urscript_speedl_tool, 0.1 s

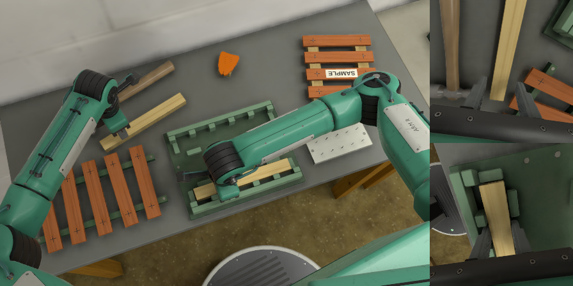R 20 1032 256, 0 100 0, -33 0 95, 32. L -250 990 405, 1 100 0, 57 -1 -82, 48. Base. Camera 1060, 0 94 34, 100 0 0

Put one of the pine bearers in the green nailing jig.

speedl(in_tool([0.000, 0.002, -0.018, 0.00, 0.00, 0.00]), a=5) # right
rq_move(148) # right
speedl(in_tool([0.039, -0.003, 0.085, 0.00, 0.00, 0.00]), a=5) # left
rq_move(145) # left
set_base([0.000, 0.000, 0.00])
